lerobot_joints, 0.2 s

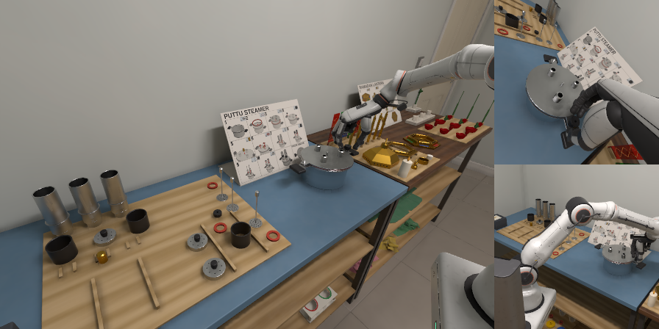R joints 58 37 75 19 76 -116, 516 -486 135, 0 -2 -100, 94 34 -1, 36, tips 21 38 176, 34 95 178, 9 95 178, -14 57 94, -30 56 84. Torso joints 527. Base. Camera 383 532 571, 46 -73 -50, -84 -54 2
{"j1.pos": 58.3, "j2.pos": 37.3, "j3.pos": 74.6, "j4.pos": 18.5, "j5.pos": 76.3, "j6.pos": -116.3, "grip.pos": 27, "thumb_x.pos": 21.2, "thumb_y.pos": 37.8, "thumb_z.pos": 176.3, "index_x.pos": 34.1, "index_y.pos": 95.0, "index_z.pos": 178.0, "middle_x.pos": 9.1, "middle_y.pos": 95.4, "middle_z.pos": 178.2, "ring_x.pos": -14.0, "ring_y.pos": 57.2, "ring_z.pos": 93.8, "little_x.pos": -30.2, "little_y.pos": 55.6, "little_z.pos": 84.3, "t1.pos": 527.2, "forward.pos": 0.0, "left.pos": 0.0, "turn_left.pos": 0.0}

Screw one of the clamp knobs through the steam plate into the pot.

{"j1.pos": 57.9, "j2.pos": 46.9, "j3.pos": 58.9, "j4.pos": 7.0, "j5.pos": 98.0, "j6.pos": -134.8, "grip.pos": 26, "thumb_x.pos": 21.1, "thumb_y.pos": 37.8, "thumb_z.pos": 176.3, "index_x.pos": 34.0, "index_y.pos": 94.7, "index_z.pos": 178.0, "middle_x.pos": 9.1, "middle_y.pos": 95.4, "middle_z.pos": 178.3, "ring_x.pos": -14.1, "ring_y.pos": 57.6, "ring_z.pos": 93.5, "little_x.pos": -29.9, "little_y.pos": 55.8, "little_z.pos": 84.3, "t1.pos": 527.1, "forward.pos": 0.0, "left.pos": 0.0, "turn_left.pos": 0.0}
